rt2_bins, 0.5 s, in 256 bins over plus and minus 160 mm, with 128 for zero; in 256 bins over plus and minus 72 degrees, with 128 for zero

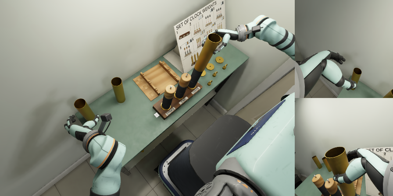R 399 -207 333, -3 87 -50, 100 3 1, 45, tips 13 11 104, 20 69 105, 5 69 105. L 468 351 323, 63 -44 -64, -57 -82 0, 66, tips 13 0 104, 20 -79 105, 5 -79 105. Base. Camera 187 332 866, 33 -31 -89, -65 -76 2

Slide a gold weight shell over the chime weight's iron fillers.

0 128 129 62 128 128 128 160 127 128 128 128 128 128 128 128 128 128 128 128 128 128 128 45 128 128 128 128 128 128 128 128 128 128 128 128
